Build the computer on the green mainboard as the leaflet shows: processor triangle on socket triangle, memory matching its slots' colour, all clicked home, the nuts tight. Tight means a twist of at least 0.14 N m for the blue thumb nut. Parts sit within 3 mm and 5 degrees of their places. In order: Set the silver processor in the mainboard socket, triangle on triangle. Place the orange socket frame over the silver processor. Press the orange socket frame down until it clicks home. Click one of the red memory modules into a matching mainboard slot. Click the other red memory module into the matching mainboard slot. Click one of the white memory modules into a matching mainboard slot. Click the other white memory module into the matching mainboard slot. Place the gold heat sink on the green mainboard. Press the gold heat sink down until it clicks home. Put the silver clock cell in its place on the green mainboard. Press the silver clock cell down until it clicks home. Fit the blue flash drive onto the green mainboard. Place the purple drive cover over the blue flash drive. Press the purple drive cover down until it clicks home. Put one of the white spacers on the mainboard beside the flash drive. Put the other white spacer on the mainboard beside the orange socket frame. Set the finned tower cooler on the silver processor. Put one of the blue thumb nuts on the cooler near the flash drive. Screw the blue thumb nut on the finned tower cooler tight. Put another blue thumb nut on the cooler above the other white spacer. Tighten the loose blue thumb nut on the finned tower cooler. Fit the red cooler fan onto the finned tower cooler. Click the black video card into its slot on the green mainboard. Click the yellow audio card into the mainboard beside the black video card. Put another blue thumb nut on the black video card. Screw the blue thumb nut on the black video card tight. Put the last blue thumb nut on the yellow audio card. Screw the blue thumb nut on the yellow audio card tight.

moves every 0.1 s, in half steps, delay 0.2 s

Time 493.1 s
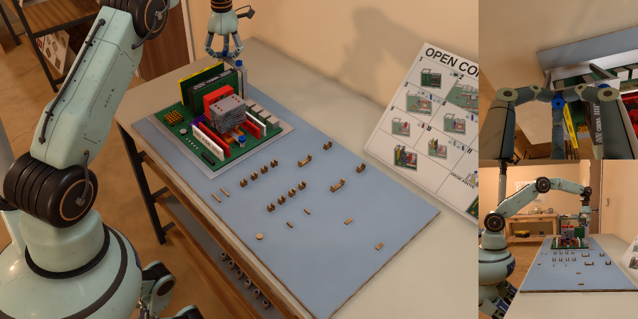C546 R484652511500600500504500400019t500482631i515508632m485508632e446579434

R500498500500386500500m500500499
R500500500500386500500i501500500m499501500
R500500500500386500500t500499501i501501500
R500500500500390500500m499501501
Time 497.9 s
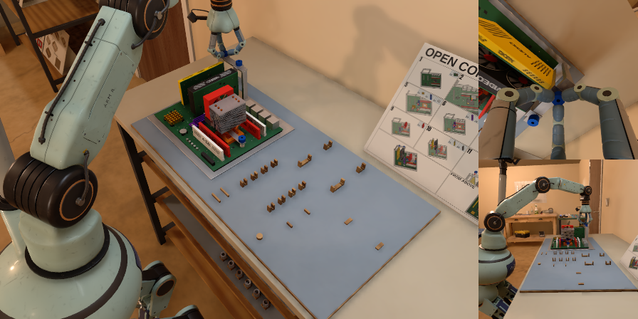C546 R484651511500600500586500551014t500485631i514507631m487508631e446579434

R501500502500618500500
R501498502500618500500
R501498502500616500500
R501500502502616499500
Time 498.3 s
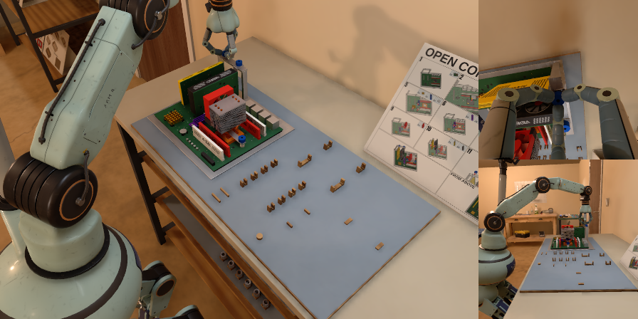C546 R484651511500600500597500474014t500485631i514507631m487507631e446579434

R501500502502618499500
R501498502501616502500i487494491m512493491
R503498501501620502500
R503498501500610500500
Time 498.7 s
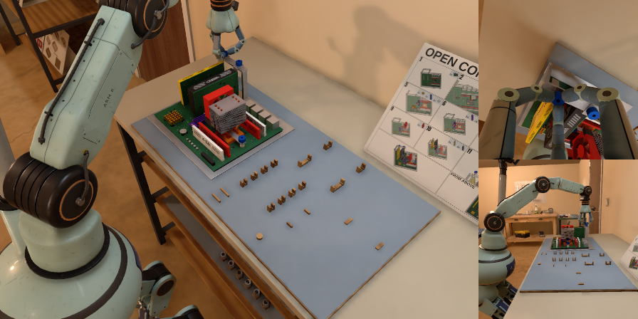C546 R484651511500600500541500409014t500485631i514507631m487508632e446579434

R503498501500568500500
hold
hold
Rt500508494i489493491
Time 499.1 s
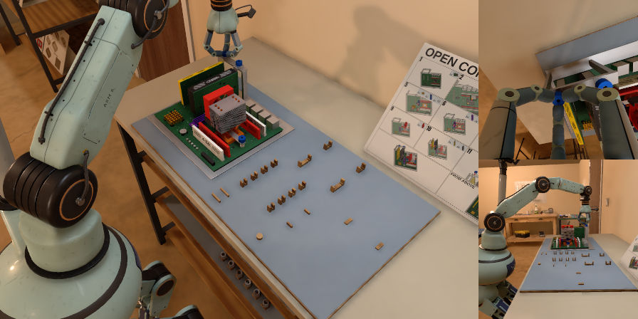C546 R484651511500600500478500402014t500485631i513507632m487508632e446579434

Rt500506496i491495494m509495494
R503498501500496500500t500502498i497498498m503498498
R503498501500490500500t500499500i501501500m499500500
R501500502500474500500t500497500i503502500m498501500
R500500500500454500500t500496500i503502500m497501500
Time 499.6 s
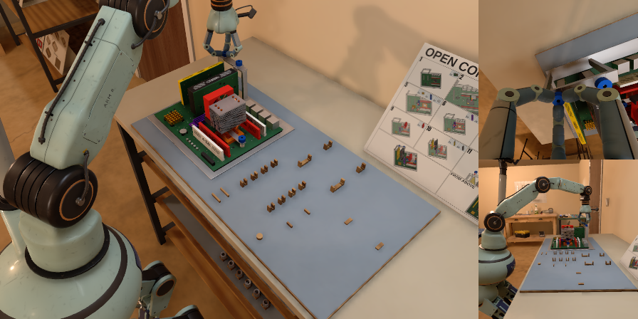C546 R484651512500600500483500401017t500484631i514508632m485509632e446579434

R500500500500424500500
R500502500499400498500
R500502500499390498500t500498500i501500500m499501500
R500500500500390500500t500499501
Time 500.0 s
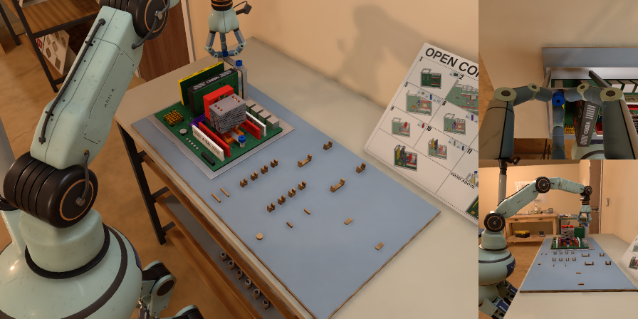C546 R484651512500600500545500410022t500481631i516510632m483510632e446579434

R502500499500390500500t500499501
R502500499500388500500i501501501
R500500500500388500500
R500500500500388500500
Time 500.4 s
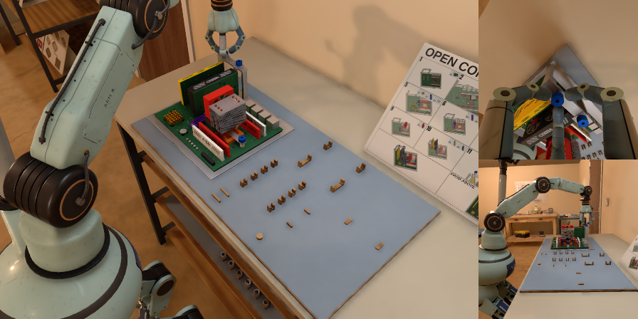C546 R484651511500600500597500474024t500480632i517510632m482510632e446579434

R500500500500388500500
R500500500500388500500
R500500500500388500500
R500500500500390500500
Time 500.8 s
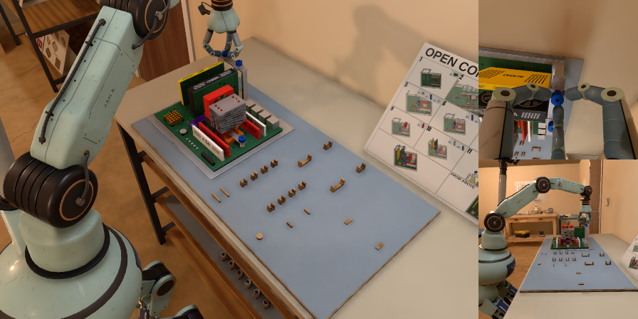C546 R484651511500600500583500556025t500480632i518511633m482510632e446579434

R500500500500390500500
R500500500501388497500
R498500501501390497500
R498500501500390500500
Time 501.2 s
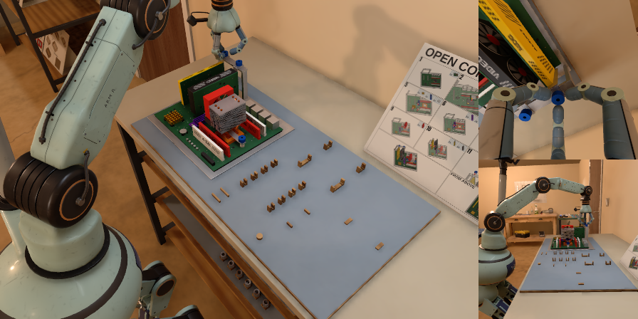C546 R485651512500600500523500597025t500480632i518511633m482510632e446579434

R500500500500388500500
R502500499499388498500
R500500500499388498500
R498500501500388500500
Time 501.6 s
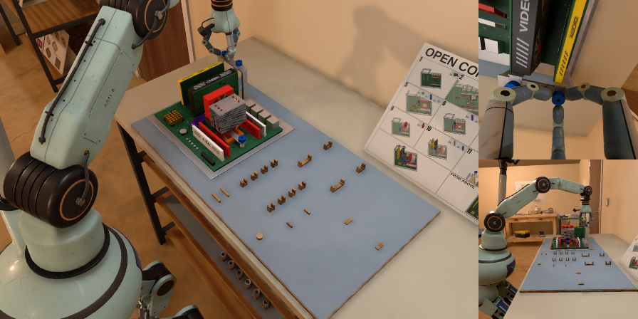C546 R484651511500600500442500582025t500480632i518511633m482510632e446579434

R500500500500388500500
R502500499499390498500
R500500500499390498500
R498500501500386500500
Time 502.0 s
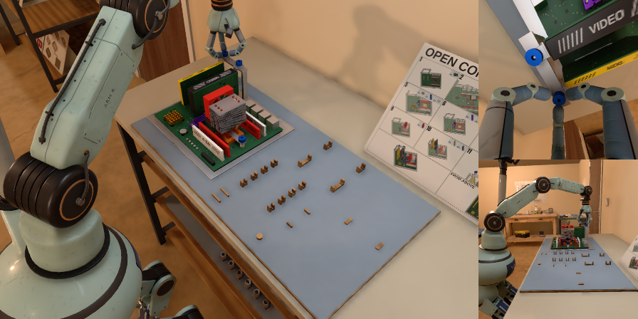C546 R484651512500600500400500500025t500480632i518511633m482510632e446579434

R500500500500388500500
R502500499502398499500
R500500500502436499500
R500500500500476500500
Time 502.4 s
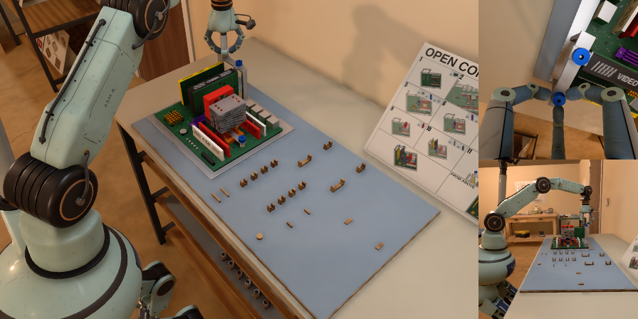C546 R484651512500600500429500429025t500480632i518511633m482510632e446579434

hold
hold
R500500500500508500500t500505500i496497500m504498500
R500500500500518500500
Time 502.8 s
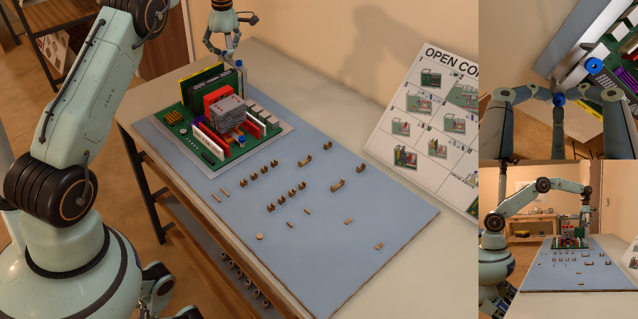C546 R484651512500600500432500426025t500480632i518510633m482510632e446579434

R500500500500544500500i495497499m504498500
R500500500500574500500t500500499i498499498m501499499
R500500500500598500500t500502498i494497496m505496496
R500500500500610500500t500507495i488494491m511493491
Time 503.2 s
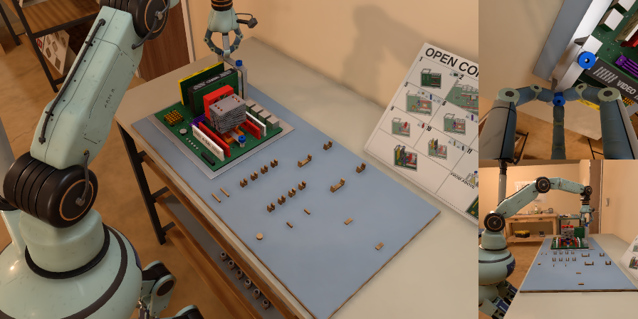C546 R484651511500600500412500453017t500484632i515508633m485510633e446579434

R500500500501616502500t500510494i485492489m514491489
R501500502501618502500m513492490
R501498502498618501500t500508495
R501498502498618501500m512492491
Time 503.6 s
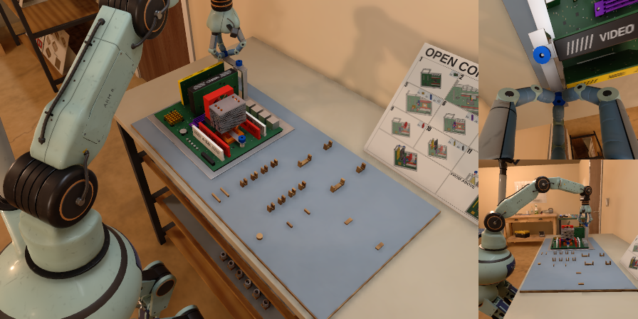C546 R484651511500600500412500547014t500486631i514507632m487508631e446579434

R501498502500616500500
R501498502502618499500i484494489
R501500502501618502500
R501498502501618502500
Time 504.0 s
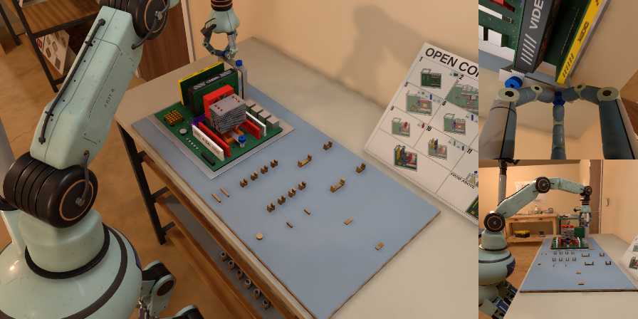C546 R484651511500600500480500598014t500485631i514506632m487508631e446579434

R501498502500618500500
R502500504500616500500
R502498504501618502500
R503498501501620502500
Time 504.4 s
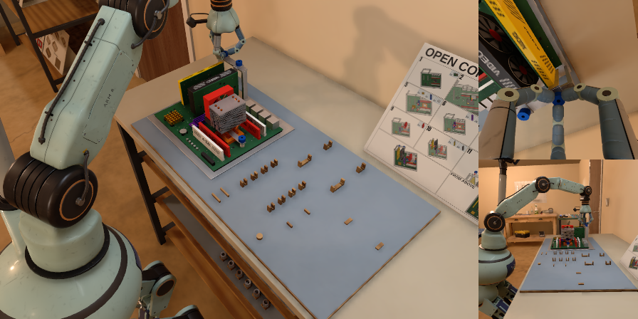C546 R484651511500600500565500576014t500485631i514506632m487507631e446579434

R503500501500618500500
R503498501500616500500
R503498501500618500500
R503498501500616500500
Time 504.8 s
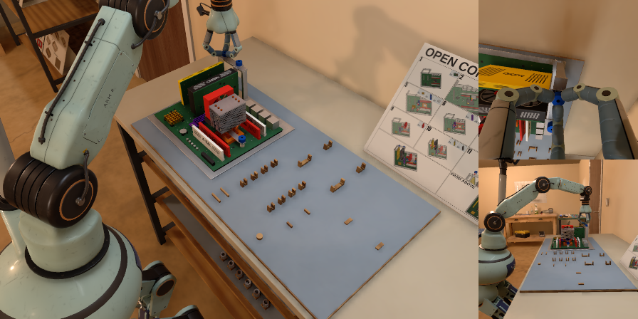C546 R484651511500600500600500508014t500485631i514506632m487507631e446579434

R503498501500620500500
R503498501500618500500
R503498501500618500500
R503498501500618500500t500509494i485495488m513494491
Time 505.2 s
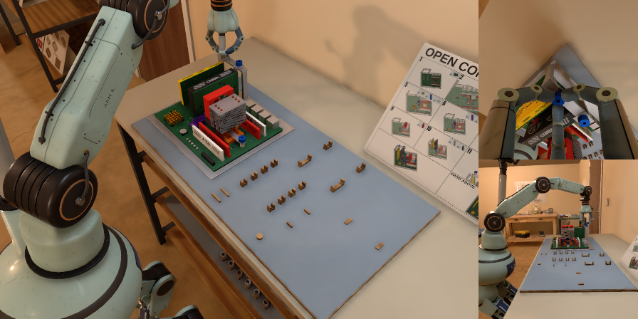C546 R484651511500600500560500420014t500485631i514506632m486507631e446579434

R503498501502616499500
R502498499502610499500
R502498499500570500500
R500498500500526500500
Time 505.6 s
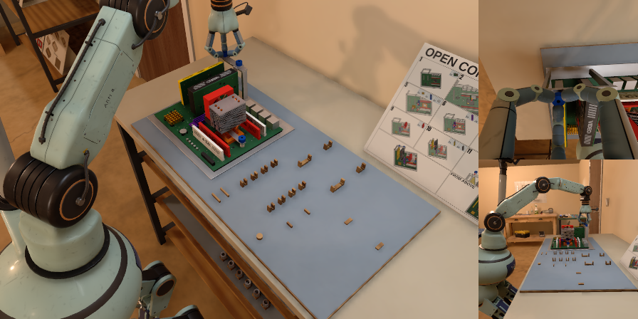C546 R484651512500600500489500401014t500485631i514506632m486508631e446579434

hold
hold
hold
hold
hold
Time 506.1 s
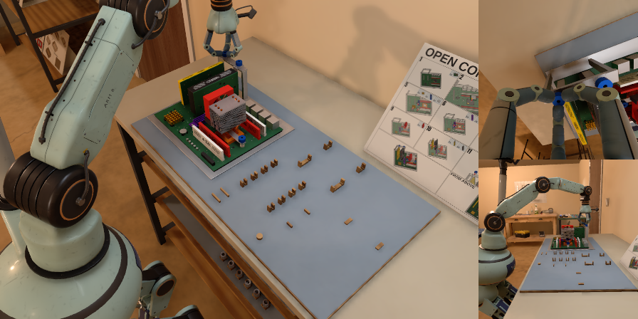C546 R484651512500600500478500402014t500486631i514506632m486508631e446579434

hold
R500496500
hold
Rt500507495i485495488m512494491
hold
R500496500500498500500t500504498i492498495m507497496
R500496500500496500500t500500501i500499500m501500500
R500498500500484500500t500498500i502501500m498501500
R500498500500466500500t500496500i504502500m497502500
R500500500500440500500
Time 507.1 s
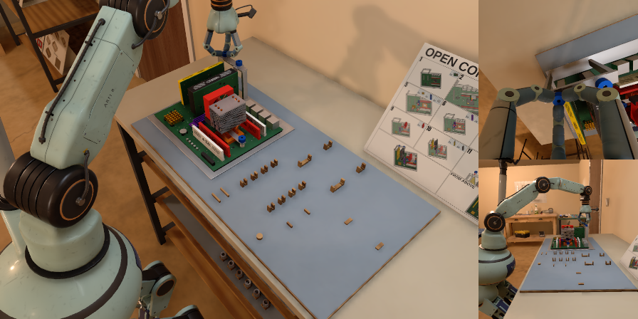C546 R484651512500600500484500401016t500484632i515507633m485509632e446579434

R500502500500410500500
R501502497500396500500m499500500
R501502497500388500500t500499500i501501500
R500500500500388500500t500498501
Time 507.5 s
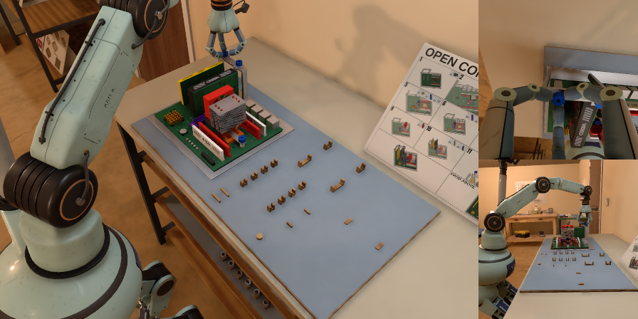C546 R484651511500600500553500415022t500481631i518509632m483510632e446579434

R498500501500388500500i500501500
R498500501500390500500i500501500
R500500500499388498500
R500500500501388497500
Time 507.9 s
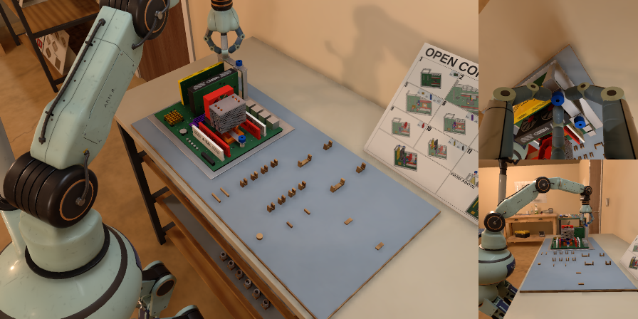C546 R484651511500600500596500473024t500480632i518510632m483510632e446579434

R500500500500386500500
R502500499500386500500
R503500501500390500500
R500500500500390500500
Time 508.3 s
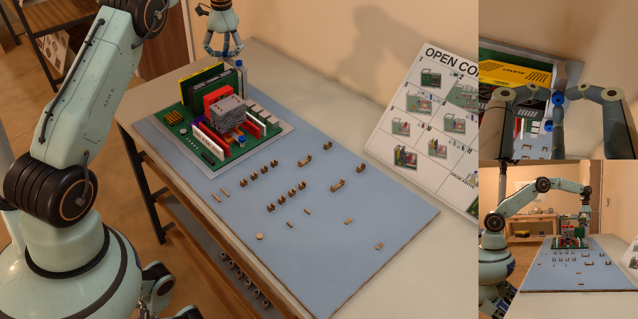C546 R484651511500600500577500564024t500480632i518510632m483510632e446579434

R498500501500388500500
R500500500499388498500
R500500500499386498500
R500500500500390500500
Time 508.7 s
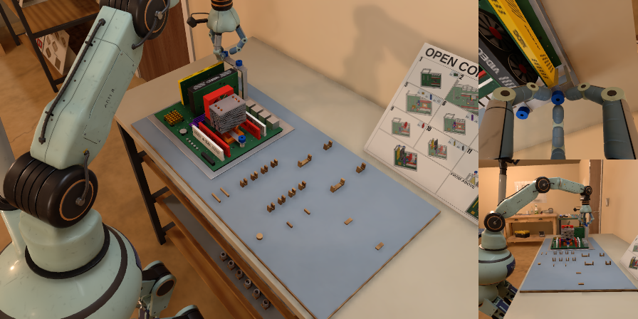C546 R484651512500600500512500599024t500480632i518510632m483510632e446579434

R500500500500388500500
R500500500500388500500
R500500500499388498500
R500500500501386497500
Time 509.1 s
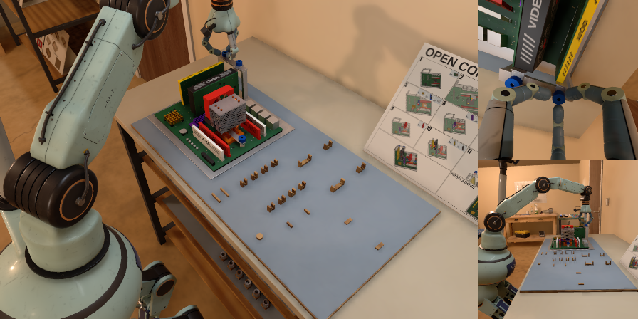C546 R484651512500600500435500576024t500480632i518510632m483510632e446579434

R500500500500388500500
R500500500500388500500
R500502500500388500500
R500500500500390500500
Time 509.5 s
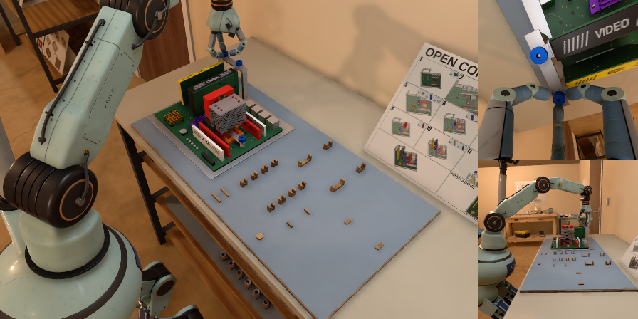C546 R484651512500600500400500499024t500480632i518510632m483510632e446579434

R500500500502386499500
R500500500502412499500
R500500500499458498500
R500500500499490498500
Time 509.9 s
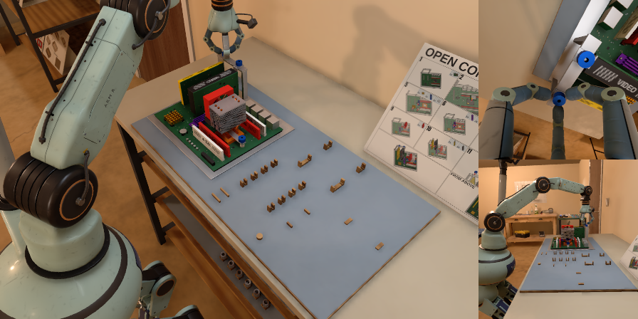C546 R484651511500600500431500428024t500480632i518510632m483510632e446579434

hold
hold
hold
hold
hold
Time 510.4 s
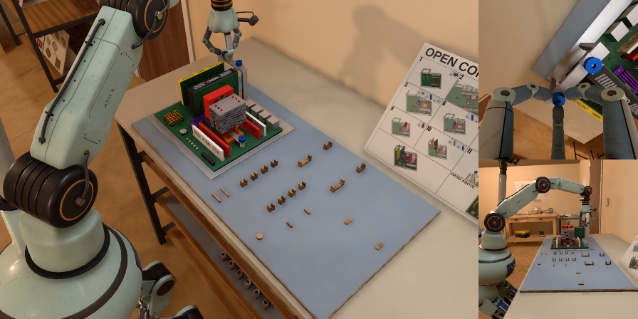C546 R484651512500600500432500427024t500480632i518510632m483510632e446579434

R500502500
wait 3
R500500500500506500500t500505500i496498500m504498500
R500500500501516502500
R500500500501544502500t500505500i496498500
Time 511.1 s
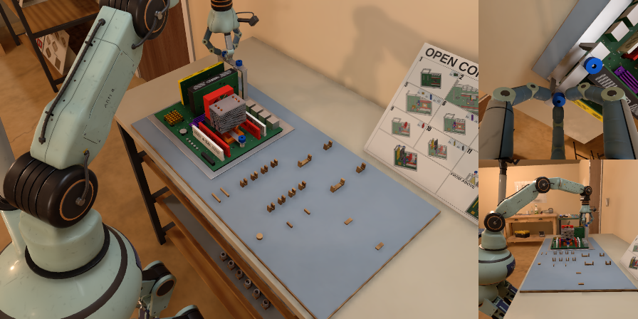C546 R484652512500600500431500428023t500480632i517510632m483510632e446579434

R500500500500574500500t500500499i499499499m501499499
R500500500500598500500t500503497i494497495m506496495
R500500500500612500500t500507494i489494491m511493491
R500498500500616500500t500509494i485493489m514492489
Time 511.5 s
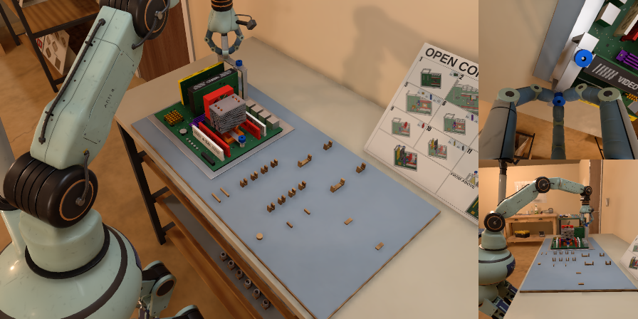C546 R484652511500600500404500471016t500484631i515507632m486509632e446579434

R501498502501618502500m513492490
R501496502501620502500
R501496502501620502500
R501498502500618500500
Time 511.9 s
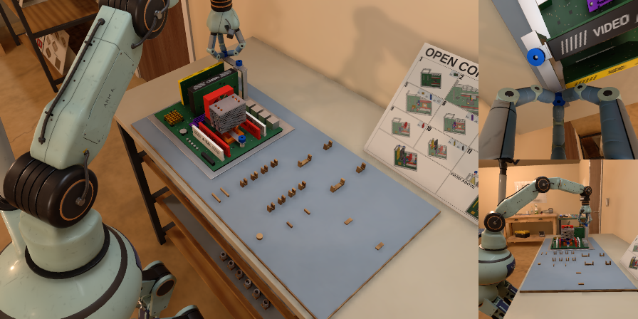C546 R484652511500600500417500556014t500486631i515507631m487508631e446579434

R501498502500618500500
R501498502501618502500
R501498502501616502500
R501496502501616502500
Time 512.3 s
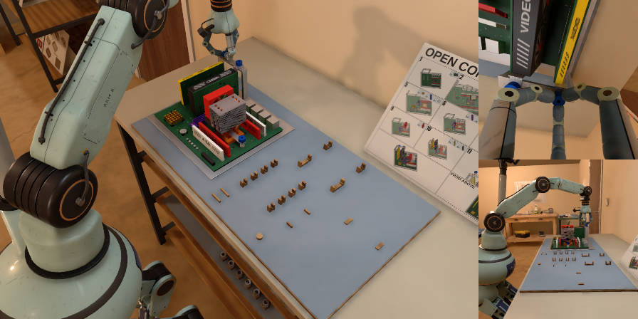C546 R484652511500600500482500598014t500485631i515506631m487508631e446579434

R501496502500616500500
R503498501500618500500
R503498501501620502500
R503496501501618502500
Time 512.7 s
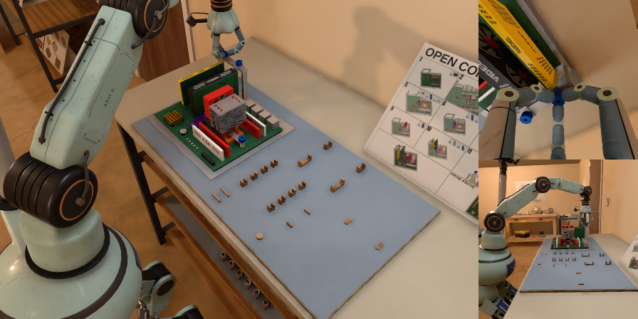C546 R484652511500600500573500569014t500485631i514506631m487507631e446579434

R503496501500618500500
R503496501500618500500
R503496501500618500500
R503496501500618500500
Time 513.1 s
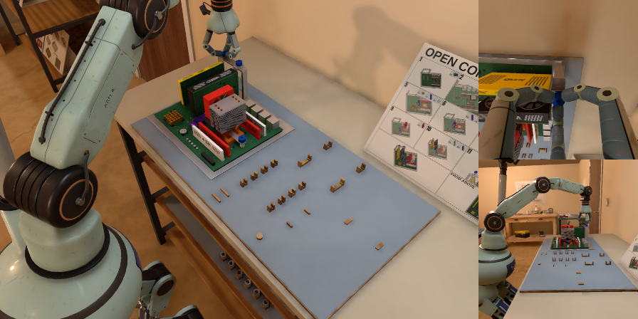C546 R484652511500600500599500486014t500485631i514506631m487507631e446579434

R503496501500618500500
R503496501500620500500
R502496499500616500500
R502496499502616499500
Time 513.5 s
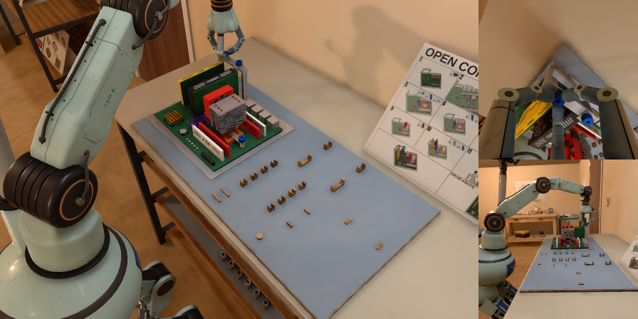C546 R484652512500600500560500420014t500485631i513507631m486507631e446579434

R502496499500610500500
R500496500500570500500
R501496502500526500500
hold
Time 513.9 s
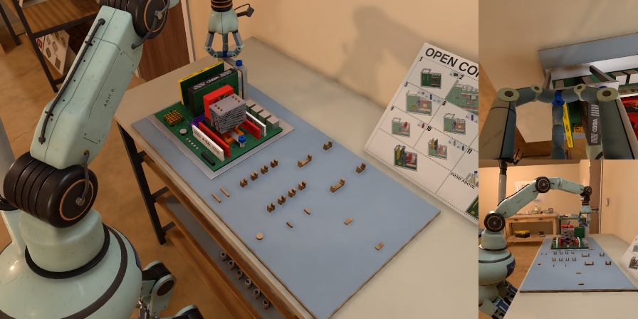C546 R484652511500600500479500402014t500485631i513507631m486507631e446579434

Rt500507496i488494491m513495491
Rt500505497i491495493m511496493
R500496500500496500500t500502499i497498498m504498498
R500498500500490500500t500499500i501500500m499500500
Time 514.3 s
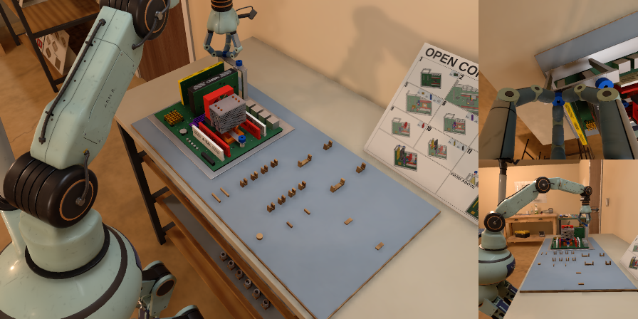C546 R484652512500600500478500403014t500486631i513507632m486508632e446579434

R500498500500474500500t500496500i503502500m497501500
R500498500500452500500i503502500
R500500500500424500500
R500502500500402500500m499501500
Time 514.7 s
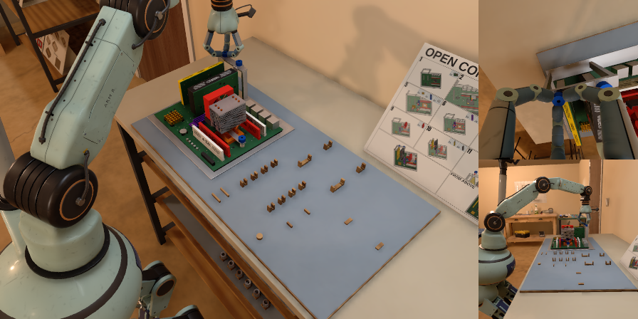C546 R484651512500600500498500400020t500482631i516508632m484508632e446579434

R500502500500390500500
R500502500499386498500
R500500500501388497500t500499501
R500500500500388500500t500498501i501501500m500501500
